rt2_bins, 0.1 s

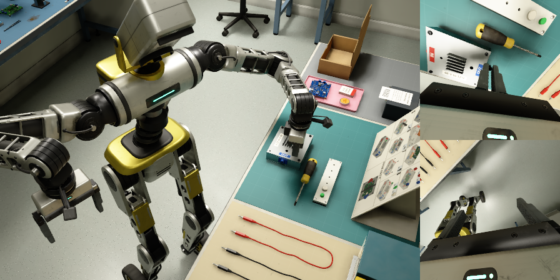R 310 -394 1199, 0 0 -100, 0 -100 0, 110. L 356 332 947, 1 1 -100, 52 -86 0, 8. Base. Camera 936 -515 2005, -54 45 -71, 65 76 -2

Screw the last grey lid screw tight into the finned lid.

0 128 128 128 128 128 128 0 116 124 127 129 128 171 254 128 128 128
